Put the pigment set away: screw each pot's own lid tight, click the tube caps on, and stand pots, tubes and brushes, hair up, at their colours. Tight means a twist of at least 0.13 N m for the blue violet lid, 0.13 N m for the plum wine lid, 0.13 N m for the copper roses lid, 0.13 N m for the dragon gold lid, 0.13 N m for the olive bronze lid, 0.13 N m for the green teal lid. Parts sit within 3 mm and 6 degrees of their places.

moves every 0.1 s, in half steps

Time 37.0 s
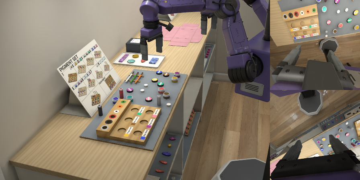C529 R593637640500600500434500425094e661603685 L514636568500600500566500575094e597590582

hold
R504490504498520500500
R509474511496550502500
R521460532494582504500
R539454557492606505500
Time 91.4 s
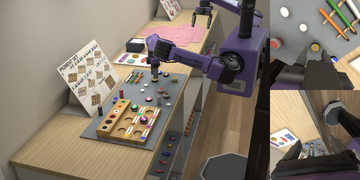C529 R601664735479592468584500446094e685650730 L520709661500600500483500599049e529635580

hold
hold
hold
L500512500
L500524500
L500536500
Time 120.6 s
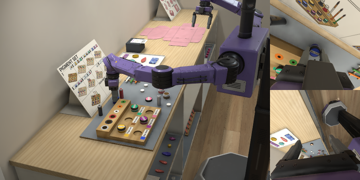C529 R601664735479592468584500446094e685650730 L464712605500600501510499600037e523652545

L500510500498646500500e498520502
L500510500498644500500e502522504
L500510500498644498500e502524504
L500510498498644498500
L500510498500646498500
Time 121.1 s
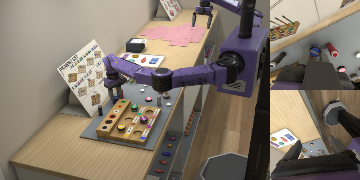C529 R601664735479592468584500446094e685650730 L464712605501600500583499555037e523656546

L500510498500646500500e500522500
L500510498500646500500e500522500
L500510498498646500500e500520502
L500510500498646500500e500520504
L500510500498646500500e502518500
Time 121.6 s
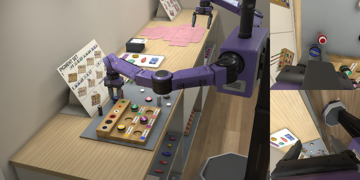C529 R601664735479592467584500446094e685650730 L464712605500600499587500451037e523659546

L500510500500646500500e502522498
L498510500500646500500e502520498
L498510500500644500500e502520498
L498510500500644500500e502522500
L498508500500646500500e502522500
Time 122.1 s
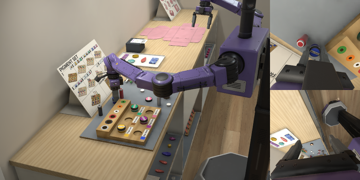C529 R601664735479592468584500446094e685650730 L464712605499600499508499400037e524662546

L498508500500646500500e502516498
L500506500500644500500e502516498
L500504500500640500500
L500502500500628500500e502516500
L500502500500594500500
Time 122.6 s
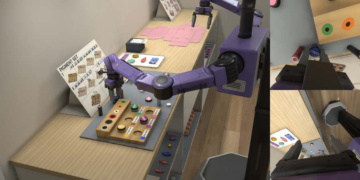C529 R601664735479592468584500446094e685650730 L464712604499600500429499429037e524665546

L500502500500554500510
L498502500500524500507
hold
hold
L500496498500494500500
